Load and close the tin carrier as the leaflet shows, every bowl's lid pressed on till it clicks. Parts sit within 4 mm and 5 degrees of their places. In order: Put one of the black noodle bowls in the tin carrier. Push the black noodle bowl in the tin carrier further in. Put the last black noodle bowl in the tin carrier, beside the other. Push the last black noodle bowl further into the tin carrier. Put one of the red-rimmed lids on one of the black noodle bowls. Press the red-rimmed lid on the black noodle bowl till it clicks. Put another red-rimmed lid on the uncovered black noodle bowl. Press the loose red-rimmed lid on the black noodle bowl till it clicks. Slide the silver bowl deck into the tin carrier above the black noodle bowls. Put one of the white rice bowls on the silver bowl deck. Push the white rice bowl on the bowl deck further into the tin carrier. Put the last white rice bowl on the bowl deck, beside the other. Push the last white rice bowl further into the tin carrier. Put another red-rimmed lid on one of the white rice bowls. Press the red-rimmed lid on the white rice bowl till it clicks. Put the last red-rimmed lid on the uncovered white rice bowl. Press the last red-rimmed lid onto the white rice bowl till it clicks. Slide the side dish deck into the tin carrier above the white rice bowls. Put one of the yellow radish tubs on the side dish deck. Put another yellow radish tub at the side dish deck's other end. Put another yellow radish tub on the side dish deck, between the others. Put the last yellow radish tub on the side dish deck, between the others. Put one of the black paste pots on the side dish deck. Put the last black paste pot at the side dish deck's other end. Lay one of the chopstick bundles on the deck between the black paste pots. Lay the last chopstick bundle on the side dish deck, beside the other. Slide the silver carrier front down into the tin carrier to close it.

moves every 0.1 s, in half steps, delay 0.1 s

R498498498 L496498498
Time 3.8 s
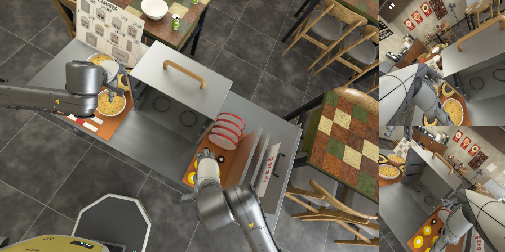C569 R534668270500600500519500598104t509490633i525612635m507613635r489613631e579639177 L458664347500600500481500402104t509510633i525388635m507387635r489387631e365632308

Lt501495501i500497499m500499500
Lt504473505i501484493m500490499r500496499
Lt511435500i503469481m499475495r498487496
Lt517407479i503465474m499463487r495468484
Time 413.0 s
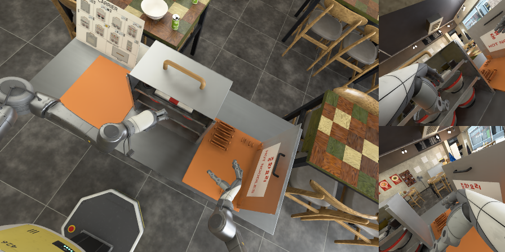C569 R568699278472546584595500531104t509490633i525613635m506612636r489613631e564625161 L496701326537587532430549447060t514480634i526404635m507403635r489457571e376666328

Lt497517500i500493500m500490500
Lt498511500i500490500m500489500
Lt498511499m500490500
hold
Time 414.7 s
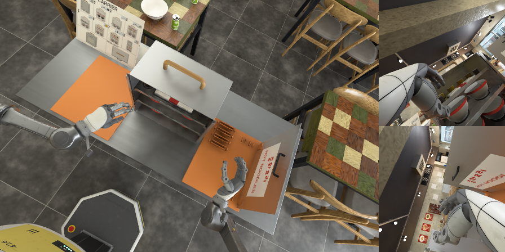C569 R573679281483456588595517527049t513519634i525585636m506584636r489584631e568640173 L459691330563558551454581465050t513483634i525418636m507416636r489457571e331677318

R498460502571478541500t501503500r500496500 L390478512521500470500t502491500i500511500m500511500e397484444
R498464502569472541500t500502500i500494500m500496500r500497500 L394480512521502472500t502490500i500507500m500511500e413470450
R496468502567470541500t500499500i500501500m500501500 L404482510520502474500t502490500i500507499m500506499e429468457
R496470502565466539500t500506499i500498500m500499500 L420484509516500478500t501497500m500505500e449468469
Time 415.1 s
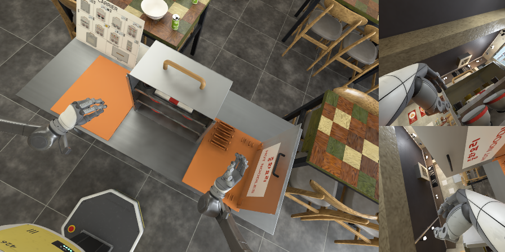C569 R573669280491416554583524551033t514526634i525575635m506574635r489575631e568650182 L437685332573536558472593478024t515471634i525431636m507430636r489457571e309673307

R496474502563464539500t500501500 L440488507512500482500t500497500i500503500m500503500e468478479
R496474500563460539500t500502500i500499500m500499500 L466490505508500490500m500501500
R496478502561458537500t500509498i499495499m500497499 L486496500504500496500t501493498i500503499m500502498r500500499
R496480502559456535500t500501500i500499500m500499500 Lt500499500i500500499m500501500r500500501
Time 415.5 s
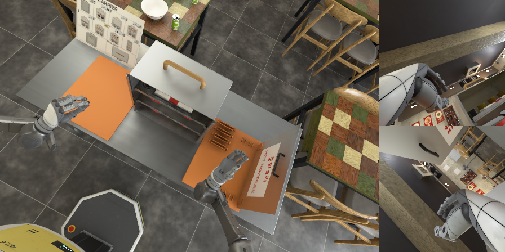C569 R573663279509401511559514579029t515528634i525573635m506573635r489574631e567658190 L425682334577522561483598487015t516466634i525435636m507435635r489457571e301668301

R494482502559456535500t500505499i500497500m500499500e488554518 Lt500498500i500501500m500501500r500500501
R494484502559454533500t499496501i501502501m500501501e484570508 Lt500493498i499503499m500504499r500500498
R494486502559454533500e482572506 L498498498t500501500i500498500m500499500r500500499
R494486502561454531500i500502500e478572510 Lt500502501i500498501m500499501r500500501
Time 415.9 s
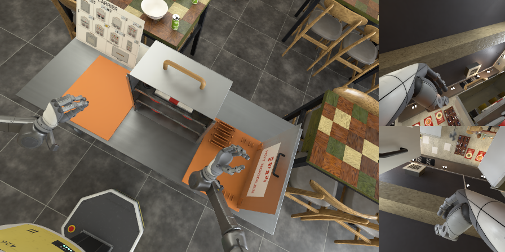C569 R574660278536410477530488595023t516532633i525571635m506572635r489574631e565668194 L424682334577521561483598487008t517461634i525437635m507437635r489457571e300668301

R494486502561454529500e474574512 Lr500500502
R494488502560454527500e468576515
R494490502562456525500e464578517
R494490500564460523500e462572525
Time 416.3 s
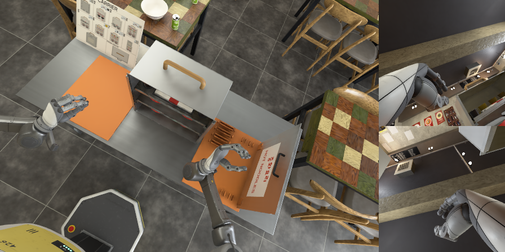C569 R574658278565436459506451587027t515529634i525573635m506573635r489574631e560683196 L424682334577521561483598487012t516463634i525435636m507436636r489457572e300668301

R494490498566462521500e457570531
R494488496570464519500e447572537
R494488494572470519500e437576545
R494490492570476517500e435566553
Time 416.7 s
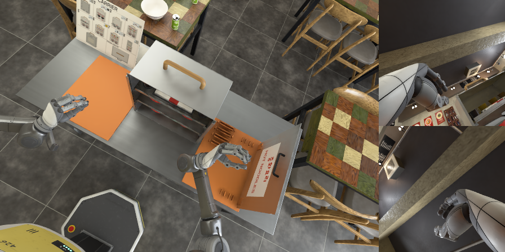C569 R574658278585470457497416554027t515529634i525573635m506573635r489574631e551698201 L424682334577521561483598487012t516463634i525435636m507436636r489457572e300668301

R496490492566484513500e429560557
R496490492556490509500e433548555
R498492492542494505500e451530545
R498494494526498502500
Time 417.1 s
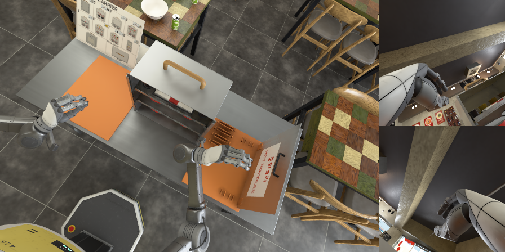C569 R574657277592499462503401510027t515529634i525573635m506573635r489574631e537711212 L424682334576521561484598487012t516463634i525435636m507436636r489457572e300668301

hold
R500498496502500500500
hold
hold
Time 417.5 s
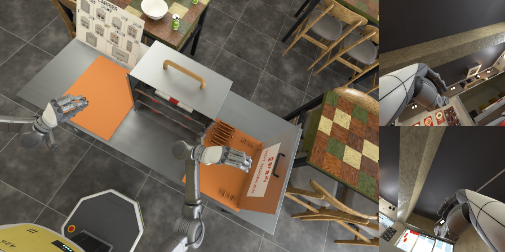C569 R574657277593505463504400498027t515529634i525573635m506573635r489574631e534712215 L424682334577521561484598487012t516463634i525435636m507436636r489457572e300668301

hold
hold
L502498498
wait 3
B503495500
B509482500
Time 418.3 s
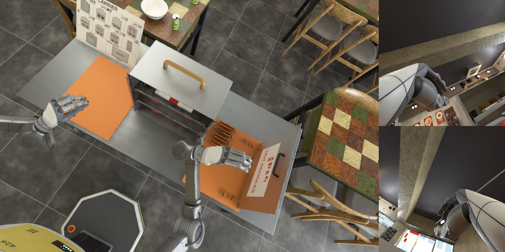C569 R574657277593504463504400498027t515529634i525573635m506573635r489574631e534712215 L424682334577521561484598487012t516463634i525435636m507436636r489457572e301668301

R506502498 L506498498500500500500 B517468500
B522458500
B524455500
B522459501
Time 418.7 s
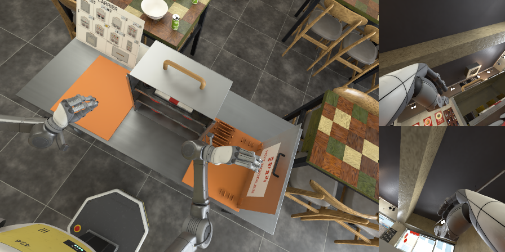C569 R586657277593504463504400498027t515529634i525573635m506573635r489574631e547712215 L437682335577521561484598487012t516463634i525435636m507436636r489457572e314669302

B516470501
L484498496 B508485500
hold
hold
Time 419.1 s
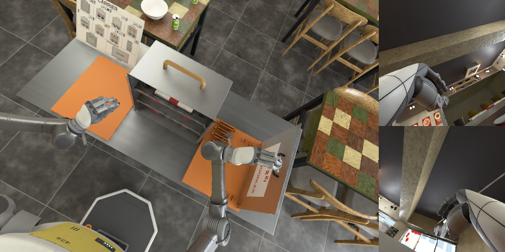C569 R603658277593505463505400498027t515529634i525573635m506573635r489574631e561712216 L453682335576521561483598487012t516463634i525435636m507436636r489457572e327668302

hold
hold
hold
hold
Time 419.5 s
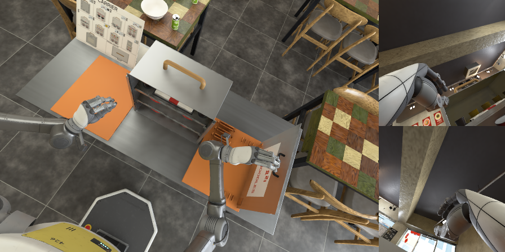C569 R600657278593504463504400498027t515529634i525573635m506573635r489574631e561712216 L451682335577521561484598487012t516463634i525435636m507436636r489457572e327668302

hold
hold
hold
hold
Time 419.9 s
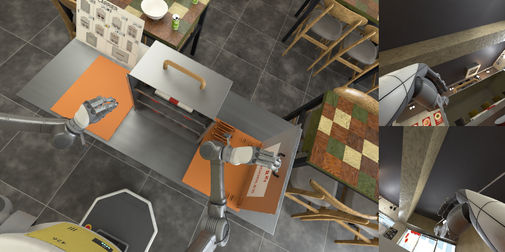C569 R601657277593504463504400498027t515529634i525573635m506573635r489574631e561712216 L451682335577521561484598487012t516463634i525435636m507436636r489457572e328668302

R506514496e486514500
R510530492e474526494
R514548490e476528484
R520560488
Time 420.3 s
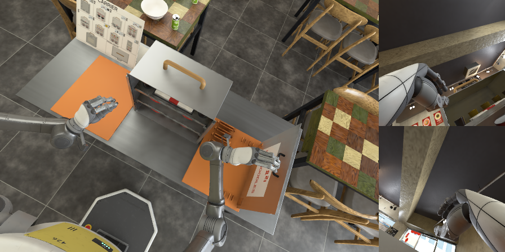C569 R602660277593505463504400498027t515529634i525573635m506573635r489574631e558715215 L451682335577521561484598487012t516463634i525435636m507436636r489457572e328668302

R524574488
R526580488
R526578488
R522570488
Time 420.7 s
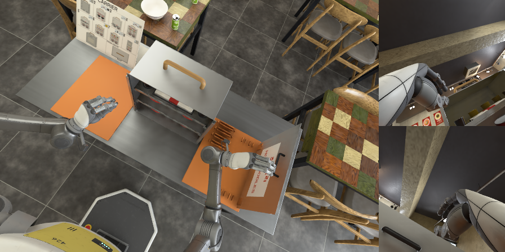C569 R606675275593504463504400498027t515529634i525573635m506573635r489574631e556720209 L451682335577521561484598487012t516463634i525435636m507436636r489457572e327668302

R516554490
R510536492
R506518496
R504508496
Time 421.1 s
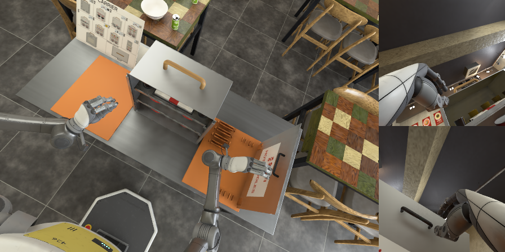C569 R610686274593504463504400498027t515529634i525573635m506573635r489574631e554722206 L451682335577521561484598487012t516463634i525435636m507436636r489457572e328668302

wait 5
R500500498
hold
hold
hold
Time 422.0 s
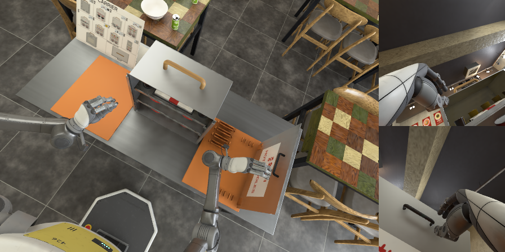C569 R610688274593504463504400498027t515529634i525573635m506573635r489574631e553723206 L451682335577521561484598487012t516463634i525435636m507436636r489457572e328668302

R506498506
R514498518
R525498532
R529498539
R531498537500498502500
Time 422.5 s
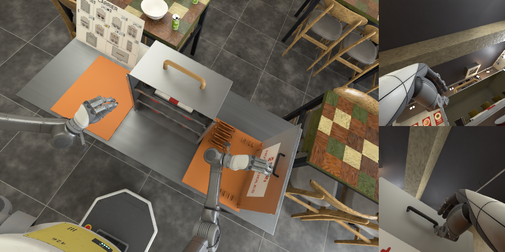C569 R613688277593504463504400498027t515529634i525573635m506573635r489574631e554721210 L451682335576521561484598487012t516463634i525435636m507436636r489457572e328668302

R529498529
R528498513
R526498500
R528500489
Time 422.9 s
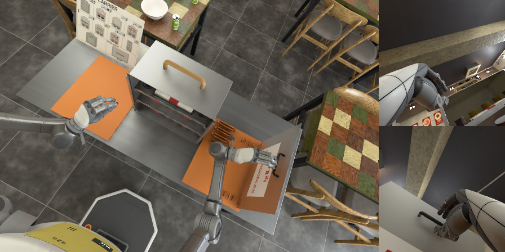C569 R619688284593505463504400498027t515529634i525573635m506573635r489574631e554717217 L451682335577521561484598487012t516463634i525435636m507436636r489457572e328668302

R526500488
R522500488
R516500490
hold
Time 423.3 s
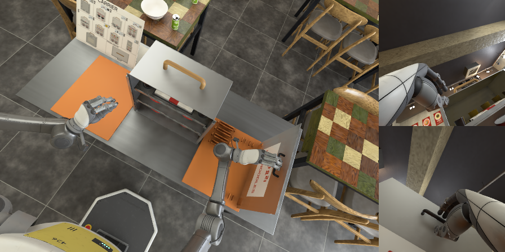C569 R625688283593505464505400498027t515529634i525573635m506573635r489574631e556716216 L451682335577521561484598487012t516463634i525435636m507436636r489457572e327668302

hold
hold
R500498498t500503500i500497500m500496500r500497500
Rt501504500i500496500m500495500r500496500
Rt501504500i500496500m500495500r500496500
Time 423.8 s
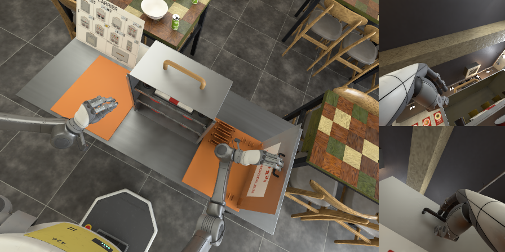C569 R626688282593505464505400498026t515530634i525572635m506572636r489573631e557716216 L451682335577521561484598487012t516463634i525435636m507436636r489457572e327668302

Rt501503500i500496500m500495500r500496500
Rt500503500i500496500m500495500r500496500
Rt500503500i500496500m500494500r500496500
Rt500503500i500495500m500494499r500496500
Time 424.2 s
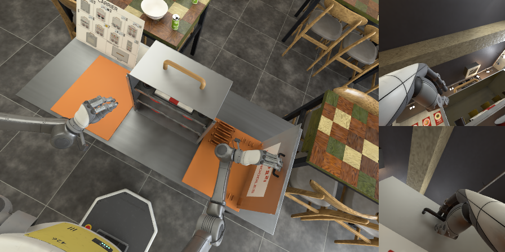C569 R626688282593505464505400498015t516534634i525567635m506565636r489567631e557716216 L451682335577521561484598487012t516463634i525435636m507436636r489457572e327668302

Rt500503500i500495500m500494499r500496500
Rt500503500i500495500m500495500r500496500
Rt501503500i500495500m500496500r500496500
Rt501503500i500499500m500496500r500496500
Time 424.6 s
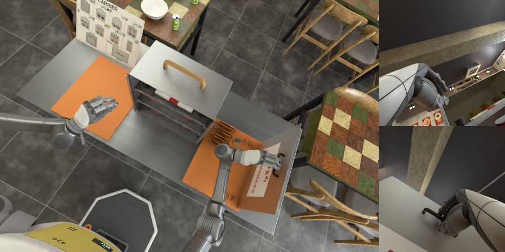C569 R626688282593505464505400498006t517538634i525561636m506558635r489562631e557716216 L451682335577521561484598487012t516463634i525435636m507436636r489457572e327668302

Rt501503501m500499500r500495500
Rt501503501r499495500
Rt501504500r499500500
Rt500504498i500497499m500498499r500498499
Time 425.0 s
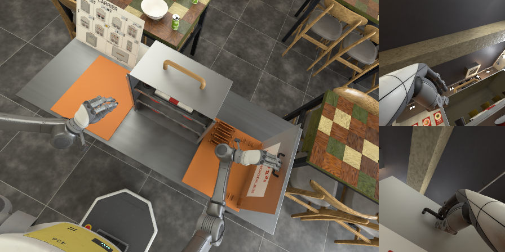C569 R626688282593505464505400498001t517542635i525561636m506556636r489558632e557716216 L451682335577521561484598487012t516463634i525435636m507436636r489457572e328668302

Rt502517493i498489496m500494497r500496498
Rt504530485i497481492m499490495r500495498
Rt505538477i496477488m499488493r500494497
Rt505536478
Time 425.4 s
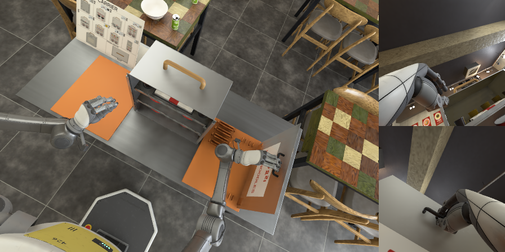C569 R626688282593505464505400498000t518548633i527557635m506553634r488556631e557716215 L451682335577521561484598487012t516463634i525435636m507436636r489457572e328668302

Rt504534480i494478489
Rt504532481
Rt504534480
Rt504534479r501497499
Rt504534479
Rt504534479
Rt504534479r500497499
R494486500t504534479
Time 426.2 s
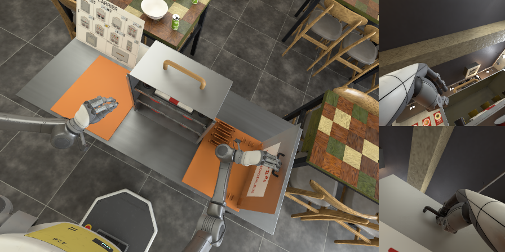C569 R626689282593505464505400499000t519550632i524557635m506551633r489555630e557716215 L452682335576521561484598487012t516463634i525435636m507436636r489457572e327668302

R492474500t504534479
R492456502t505535479
R492434500t505535479m499492496
R492422498t505535478
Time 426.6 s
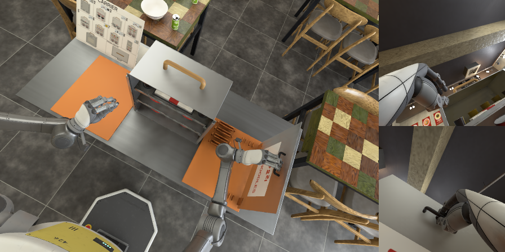C569 R626685282593505464505400499000t518549632i524556634m506550633r489554630e558716215 L452682335576521561484598487012t516463634i525435636m507436636r489457572e327668302

R492418494t505536478
R494418496t505535478
R496414500t505535478
R492408502500498500500t505535478i496477488r500501501
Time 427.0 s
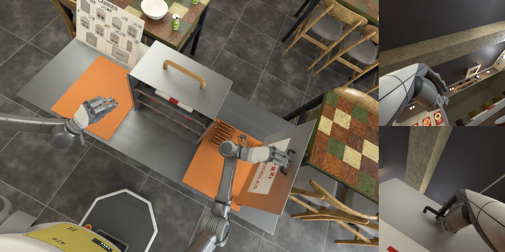C569 R625669282593505464505400498000t519550632i524557635m504547632r489552629e561712216 L451682335577521561484598487012t516463634i525435636m507436636r489457572e327668302

R486402500500494498500t505535478m501496498e524468514
R480398500500492498500t505535478
R476396500500492498500t505535478
R470398503502490500500t505535478
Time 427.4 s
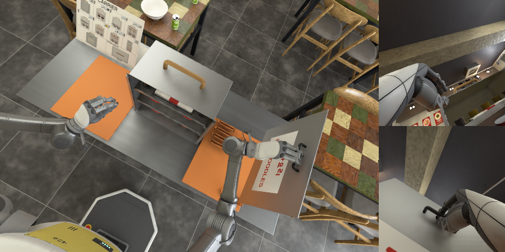C569 R623649283594505468505400499000t519550632i524557635m505548632r489552630e565706218 L451682335577521561484598487012t516463634i525435636m507436636r489457572e327668302

R466398505502488500500t505535478
R460398507500486498500t505535478
R456398509500484498500t505535478e511464528
R452398509500482498500t505535478r500501501
